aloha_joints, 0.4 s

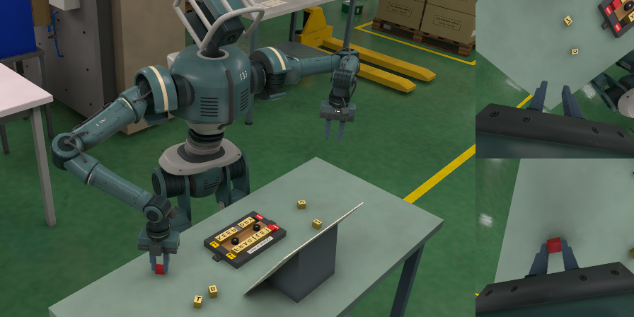R joints 49 72 -77 111 -111 70 79, 363 -344 25, 0 1 -100, 62 79 1, 25. L joints 83 88 -70 137 99 -99 7, 288 329 260, 0 0 -100, -66 -75 0, 30. Torso joints 488. Base. Camera 1511 -843 1163, -72 47 -52, 52 85 6
[1.447, 1.544, -1.217, 2.382, 1.736, -1.725, 0.130, 0.27, 0.850, 1.253, -1.341, 1.933, -1.942, 1.214, 1.381, 0.23, 0.488, 0.000, 0.000, 0.000]

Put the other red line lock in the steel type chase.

[1.446, 1.545, -1.217, 2.382, 1.736, -1.725, 0.129, 0.27, 0.885, 1.279, -1.313, 1.990, -1.907, 1.273, 1.370, 0.15, 0.488, 0.000, 0.000, 0.000]
